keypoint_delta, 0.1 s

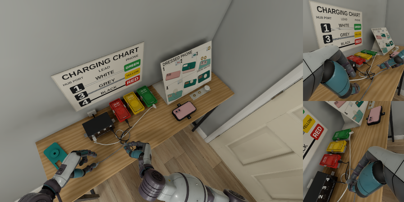R -42 816 206, -77 51 39, 61 41 68, 0, tips 21 45 153, 24 73 154, 9 56 79. L -203 791 132, 53 80 29, 3 32 -95, 9, tips 21 -37 154, 24 -79 155, 8 -54 93. Base. Camera 926, 8 86 51, 100 -9 0

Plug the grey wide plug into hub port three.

R500501499501501502501501502t501510497i502490497m500499501 L506505492494504498486510498t500500500i500500500m500500500 B500500500
